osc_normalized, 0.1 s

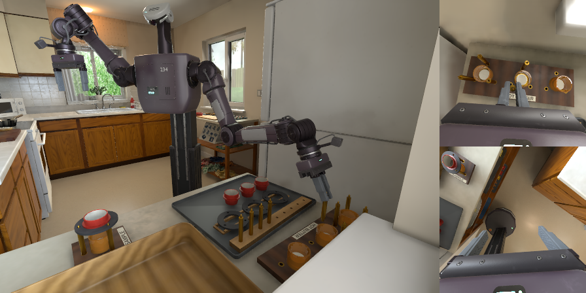R 374 -237 460, 0 0 -100, 0 -100 0, 110. L 415 701 140, 27 39 -88, 81 -58 -1, 12. Base. Camera 1059 557 452, -93 -27 -26, -27 96 -1

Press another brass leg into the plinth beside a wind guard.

[0.000, 0.000, 0.000, 0.000, 0.000, 0.000, -1.00, 0.004, 0.020, -0.051, 0.000, 0.000, 0.000, 1.00, 0.000, 0.000, 0.000]
